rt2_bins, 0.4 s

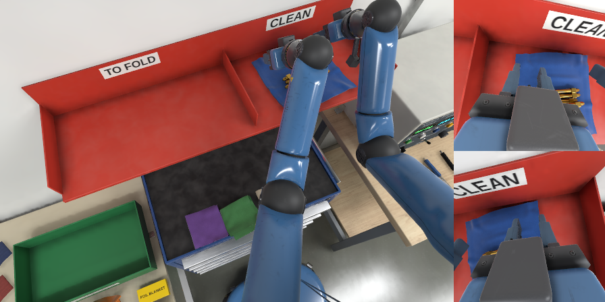R 760 -334 409, 66 0 -75, -1 -100 0, 38. L 741 -160 410, 71 -5 -70, -7 -100 0, 38. Base. Camera 244 177 991, 42 -15 -90, -38 -93 -2

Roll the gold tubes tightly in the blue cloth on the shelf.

0 70 124 130 127 109 128 152 70 127 130 128 120 140 153 128 128 128
